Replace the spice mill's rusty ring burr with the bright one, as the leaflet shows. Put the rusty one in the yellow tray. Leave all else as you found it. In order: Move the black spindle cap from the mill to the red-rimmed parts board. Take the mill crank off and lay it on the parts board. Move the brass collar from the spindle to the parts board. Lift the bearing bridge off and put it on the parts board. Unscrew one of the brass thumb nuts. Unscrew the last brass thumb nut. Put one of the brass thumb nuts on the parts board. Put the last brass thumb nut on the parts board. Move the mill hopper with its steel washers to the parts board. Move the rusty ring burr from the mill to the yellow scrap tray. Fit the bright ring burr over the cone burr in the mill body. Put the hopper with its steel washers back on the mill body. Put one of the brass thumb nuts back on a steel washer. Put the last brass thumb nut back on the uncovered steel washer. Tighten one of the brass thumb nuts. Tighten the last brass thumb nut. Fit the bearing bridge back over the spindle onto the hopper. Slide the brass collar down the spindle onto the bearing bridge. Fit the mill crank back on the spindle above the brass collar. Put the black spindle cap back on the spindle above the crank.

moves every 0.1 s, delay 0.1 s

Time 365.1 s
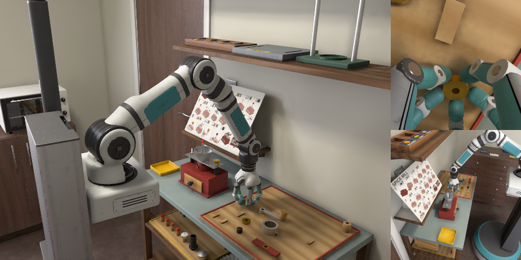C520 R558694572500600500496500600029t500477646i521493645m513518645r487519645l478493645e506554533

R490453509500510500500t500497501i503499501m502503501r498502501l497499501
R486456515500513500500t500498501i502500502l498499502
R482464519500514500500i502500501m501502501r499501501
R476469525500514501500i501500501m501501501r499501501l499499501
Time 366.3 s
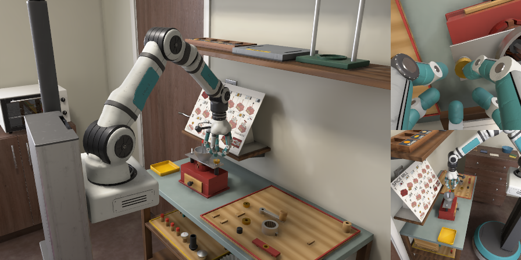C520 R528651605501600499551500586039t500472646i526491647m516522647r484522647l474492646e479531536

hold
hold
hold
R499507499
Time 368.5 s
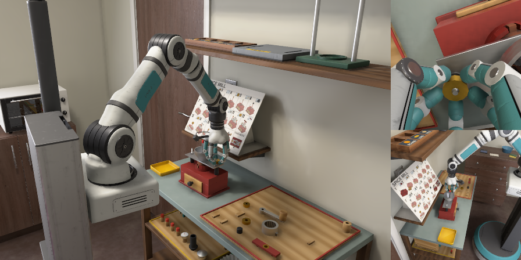C520 R528664606501600500552500585028t500478646i520494647m513517647r487517647l479493647e481537541

Rt500510494i484505491m491487491r510487491l514505492
Rt500512493i482506489m490486490r511485489l516505490
Rm490487491r510486490l516505491
R499496499
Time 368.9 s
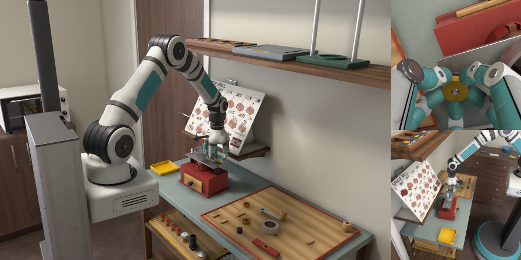C520 R528664606501600500552500585023t500479645i518494646m512515645r488516646l481494645e481537541

R499492499i482505489m489487491r511486490
R499485498t500511494l516505491
R500478498t500512494i481505489m489486490r512485490
R500476499i481506489l517505490
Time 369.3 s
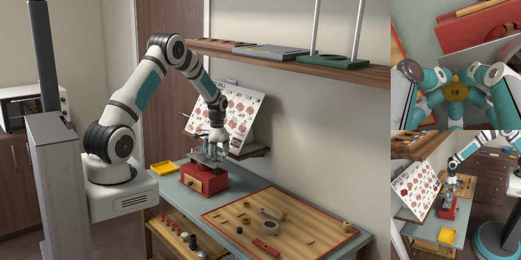C520 R527661606501600500552500585023t500480645i518494646m511515645r488515645l481494645e481535540

R500478499
R499484499
hold
R500498498
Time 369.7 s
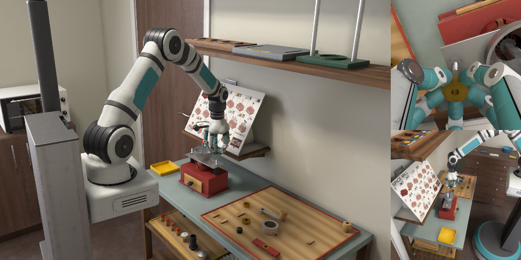C520 R527652606501600500552500585023t500480645i518494646m511515645r488515646l481494645e479532537

hold
hold
R505502489
R512506478
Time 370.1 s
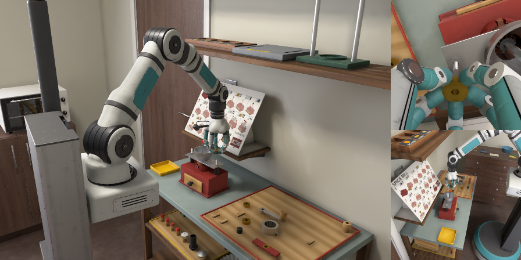C520 R528652605501600500552500585023t500480645i518494646m511515645r488515646l481494645e479531536

R519510468
R524512460500501500500
R526514456
R526514456500501500500
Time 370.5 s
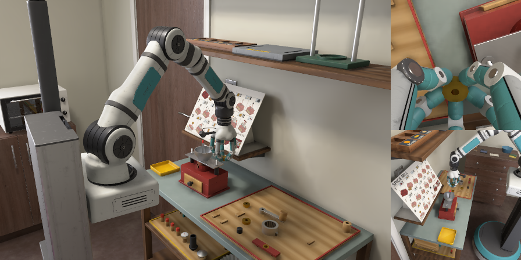C520 R537657590500600500553500585023t500480645i518494646m511515645r488515646l481494645e484530530

R525514456
R526515456500501500500i481505489m488487491r513485489l517504491
R526515456
R526514456500501500500
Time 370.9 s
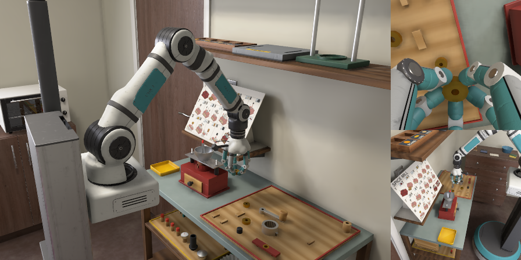C520 R547663574500600500554500584023t500480645i518494646m511515645r488515646l481494645e490531526

R526514456499502499500
R526514456
R525514456500501500500
R526514456
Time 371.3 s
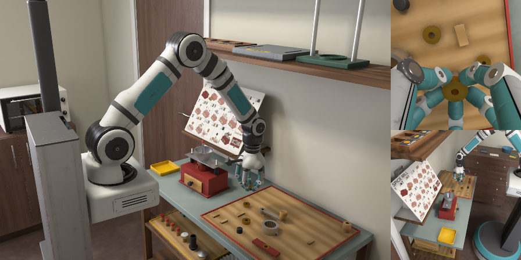C520 R559670555500600500555500583023t500480645i518494646m511515645r488516646l481493645e498534519

R526514456500501500500
R526514457
R526514457499501499500
R526515456
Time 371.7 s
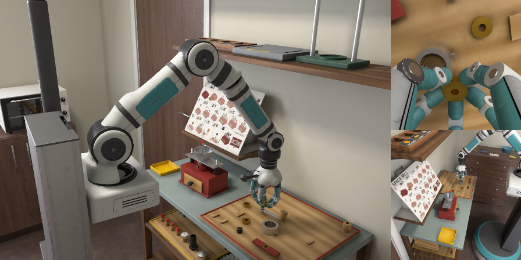C520 R571677536499600501556500583023t500480645i518494646m511515645r488516646l481493645e507539511

R526514456500501499500
R524515459500502499500i481504489m490487491l517506490
R518522469
R511528481
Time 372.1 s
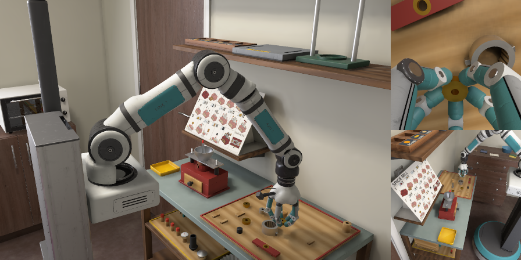C520 R584685515500600500558500581023t500480645i518494646m511515645r488516646l481493645e517549501

R504527491
R500522497
R499515500
R499509500
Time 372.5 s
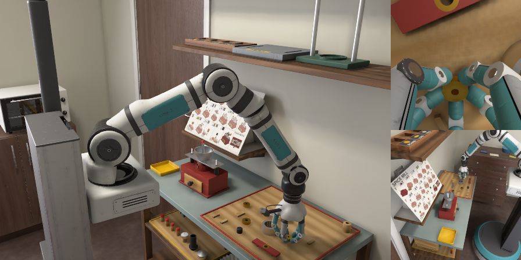C520 R586697512500600500558500581023t500480645i518493646m511515645r489516646l481494645e521557500

R499503500i482506489r512484489l518504490
hold
R499499500
hold
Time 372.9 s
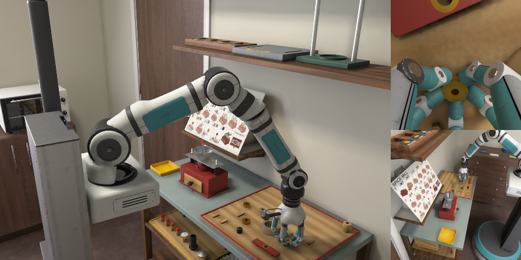C520 R586699512500600500558500581023t500480645i518494646m511515645r489515646l481494645e522557500

hold
hold
R499500500
R499500501
hold
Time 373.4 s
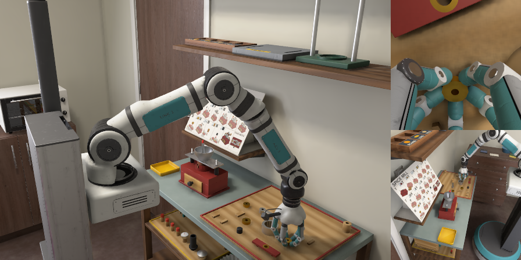C520 R586699512501600500558500581023t500480645i518494646m511515645r488515646l481493645e522557501

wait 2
Rt500507497i490502495m494493496r507492495l509503495
R499499500t500499500i499500500m500499500r500499500l501500500
Ri501500500m500501500r500501500l499500500
Rm500501500r500501500
Rt500500499i501500499m500501499r500501499l500500499
R499499499t500499499m501501499l499500499
Rt500495500i505498500m503504500r497504500l496498500
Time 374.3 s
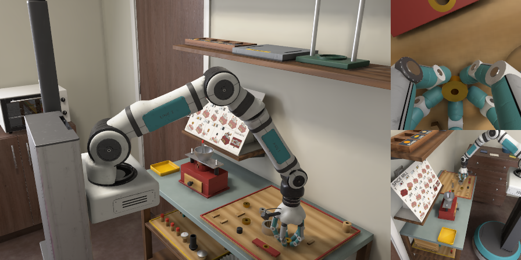C520 R586699512500600500558500581027t500477645i520494646m512516646r487517646l479493646e522557501

Rt500489500i510497500m508510500r493510500l490497500
Rt500487501i513496501m509512501r492512501l488496501
Rt500487501i514496501m509512501r492512501l487496501
Rt500488501i513496501m508511501r493510501l488497501
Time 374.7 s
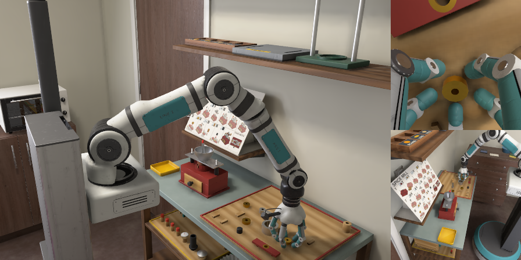C520 R586698512500600500558500581054t500464646i532490646m520527646r480528646l468489646e522557501

Rt500489500i512496500m507510500r493510500l488497500
Rt500489500i512496500m507510500r493510500l488497500
Rt500488500i512496500m507510500r493510500l488496500
Rt500488500i512496500m507510500r493510500l488496500
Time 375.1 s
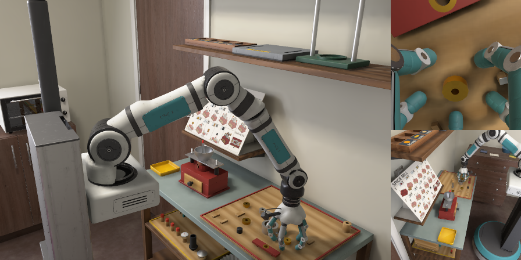C520 R586698512500600500558500581078t500452646i544486647m527537646r473538647l456486646e522557501

Rt500488500i512496500m507510500r493510500l488496500
Rt500493500i508497500
hold
hold
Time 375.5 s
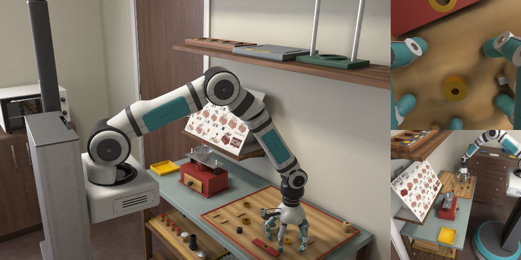C520 R586698512500600500558500581103t500440646i556482647m535548646r465548647l444482646e522557501

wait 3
R499498500
hold
R499491500
R499480499
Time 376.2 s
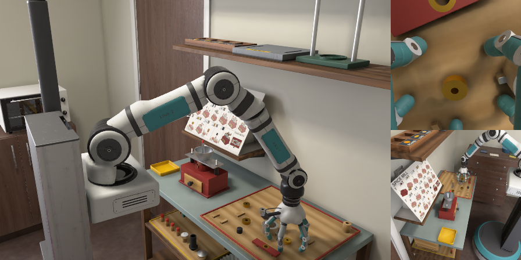C520 R586697512500600500558500581104t500440646i557482647m535548646r465549647l443481646e521556501

R499466500500499500500
R498454502500497501500
R496447505500497501500
R493446508500497500500
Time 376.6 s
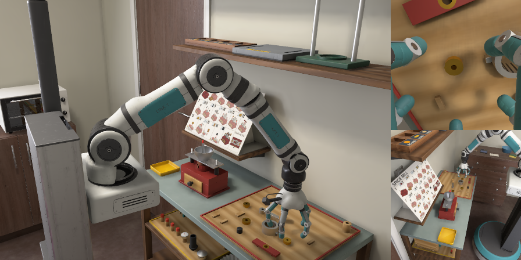C520 R586681513500600500556500583104t500440646i557482647m535548646r465549647l443481646e516548500

R491447512500496500500
R488450517500496500500
R484454523500497501500
R481457528500497501500
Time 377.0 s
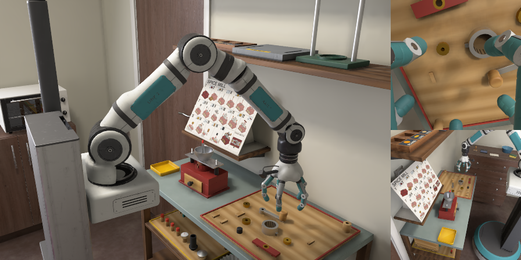C520 R581659520501600500552500586104t500440646i557482647m535548646r465549647l443481646e505534501

R478463532500496500500
R475469536500495500500
R473475540500495501500
R472481542501495501500
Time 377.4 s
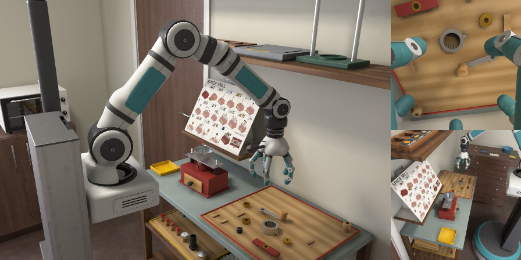C520 R569642537501600499545500589104t500440646i557482647m535548646r465549647l443481646e491523506

R471486543501495501500
R470491543500495500500
R470495544500496500500
R470497544501496501500
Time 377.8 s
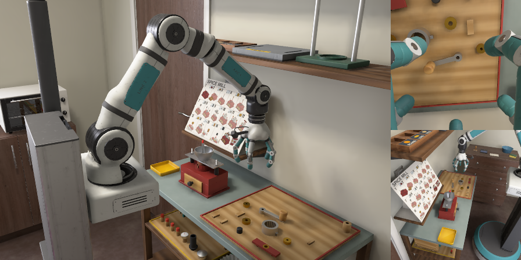C520 R556638557501600499539500592104t500440646i557482647m535548646r465549647l443481646e483521512

R470498544501496501500
R470499544501497500500
R470499544501497500500
R470499544500497500500
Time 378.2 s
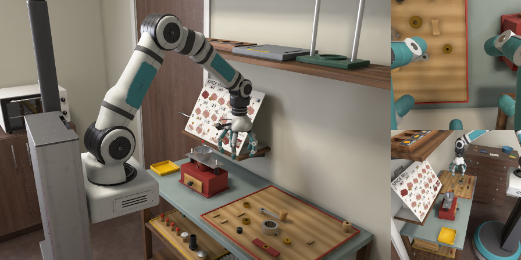C520 R543638577501600500534500594104t500440646i557482647m535548646r465549647l443481646e479521519

R470499544500497501500
R470499544501496501500
R470499544501496500500
R469499544501497500500
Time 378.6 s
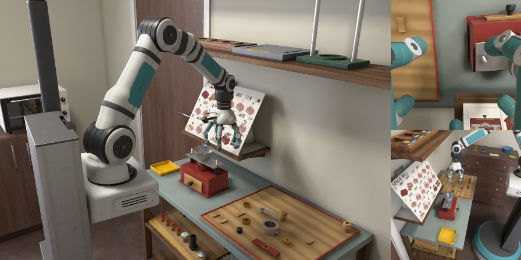C520 R530638598500600499529501596104t500440646i557482647m535548646r465549647l443481646e475524528

R470500543501497500500
R471499543501497500500
R474499538501497500500
R479499528
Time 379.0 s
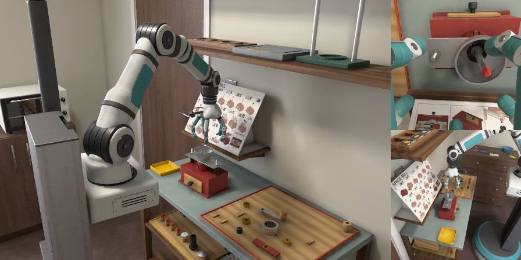C520 R517638617501600500524500597104t500440646i557482647m535548646r465549647l443481646e472529538

R487499516500499501500
R495498506
R499499500501499500500
hold
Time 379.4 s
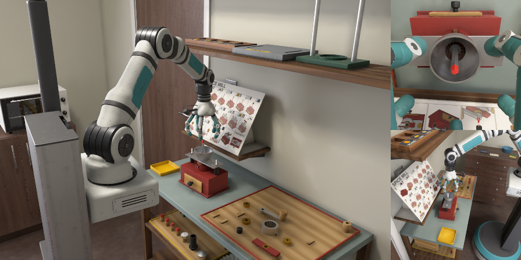C520 R514638622500600499523501597104t500440646i557482647m535548646r465549647l443481646e471531540

hold
R500508498
R500517498
R500524498
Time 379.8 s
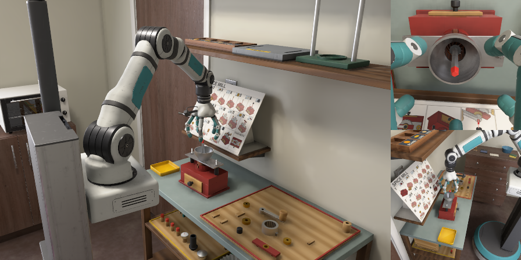C520 R514641622500600500523500597104t500440646i557482647m535548646r465549647l443481646e471531541

R500527498
R500528498
R500525499
R500518498
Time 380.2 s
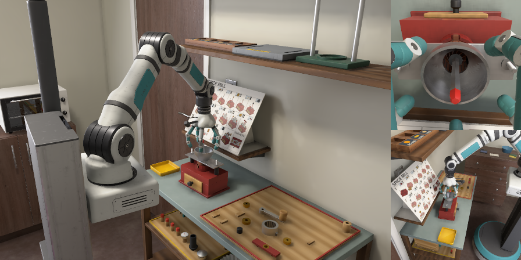C520 R514653622500600500523500597104t500440646i557482647m535548646r465549647l443481646e473536544

R499511498
R499507499
R499506499
R500503498
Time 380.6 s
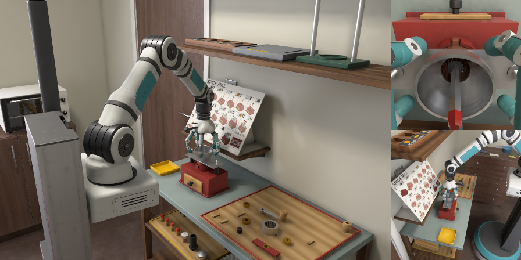C520 R514659622500600500523500597104t500440646i557482647m535548646r465549647l443481646e474538546

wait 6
R500499498
hold
hold
hold
Rt500504500i497501500m498497500r502497500l504501500
Rt500507500i493502500m496494500r504494500l507502500
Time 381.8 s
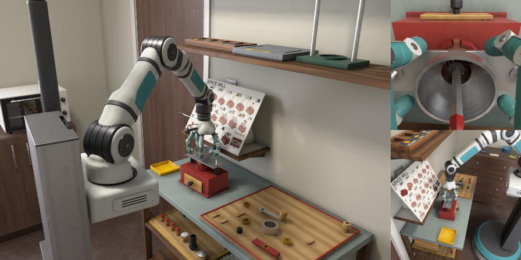C520 R514659621500600500523500597104t500440646i557482647m535548646r465549647l443481646e475539547

Rt500510500i490503500m494492500r506492500l510503500
Rt500501500i499501500m499499500r501499500l502501500
Rt500508499i489504498m493490498r507491498l511504498
Rt500501500i499501500m499499500r501499500l501500500
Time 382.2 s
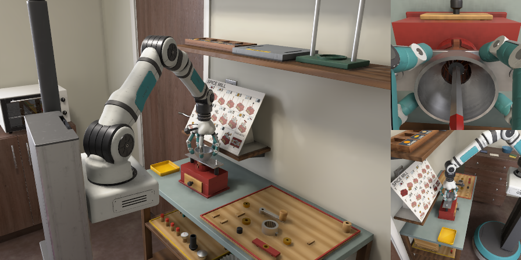C520 R514659621500600500523500597090t500447646i550484647m531543646r469543647l450484646e475539547

Rt500505500i495501500m497496500r503496500l504501500
Rt500505500i491503499m495493499r505493499l508503499
Rt500516497i476508494m485480494r515480494l524508494
Rt500526492i464512486m478470486r522469486l536512486
R499496498m478470486r522469486
R499490498t500521493i469510488m481474489r519474488l530511489
R500486499t500518495i474509491m484478492r516477491l526509492
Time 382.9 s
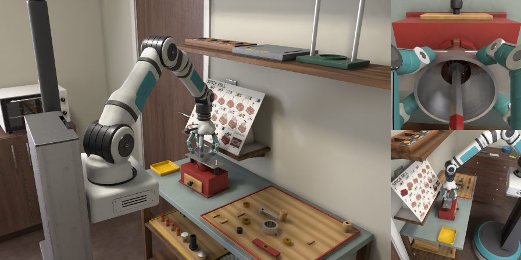C520 R514659621500600500523500597081t500452646i546485646m529539646r471539646l454485646e475538547

R500485499t500515496i477508493m486481493r514480493l523508493
R500484499t500513497i479507494m487483494r513482494l521508494
R500484499i480507495m487483495r513483495l520507495
R499481498t500513497m488484495r512483495l519507495
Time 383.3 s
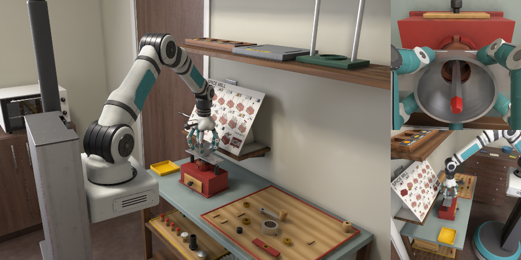C520 R514654621500600500523500597081t500452646i546485646m529539646r471540646l454485646e474536545

R499475498
R500469499
R500465499t500512497i480507495
R500466498
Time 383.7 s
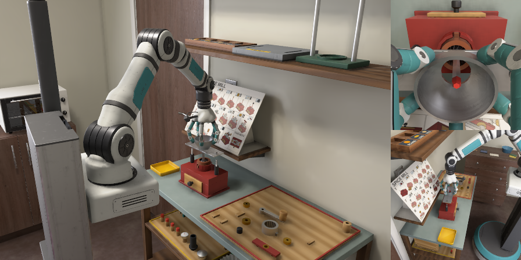C520 R514642621500600500523500597082t500452646i546485646m529539646r471540646l454485646e471531540

R499470498
R499479499
R500490499t500513497i480507494m487483495r513483494l520508494
hold
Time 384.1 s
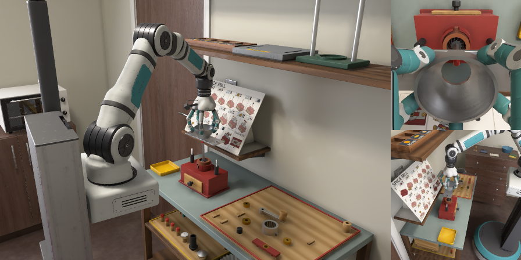C520 R514631621500600500523500597082t500451646i546485646m529539646r471540646l454485646e470528538

hold
hold
R504498488
R510498476
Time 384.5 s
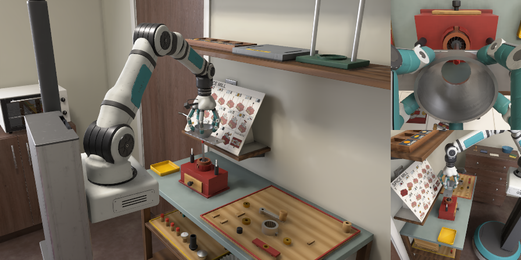C520 R514631621500600500523500597082t500452646i546485646m529539646r471540646l454485646e470528537

R517497464500499500500
R522498456
R523498452500499500500
R523498452500499500500
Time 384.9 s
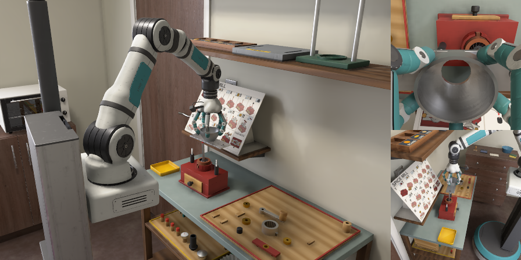C520 R521631607500600500522500598082t500452646i546485646m529539646r471540646l454485646e471524530

R524498452
R525499452500499500500
R526502453499498500500
R528505455
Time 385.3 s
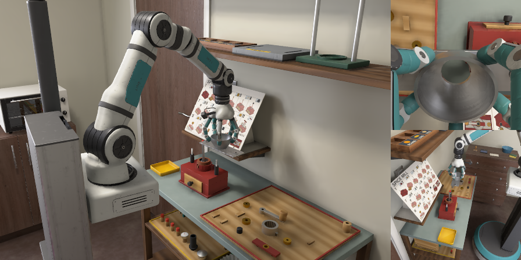C520 R532632587500600501520499598082t500452646i546485646m529539646r471540646l454485646e473519520

R530509459500499500500
R532513462500498500500
R535519467
R537524474499499499500
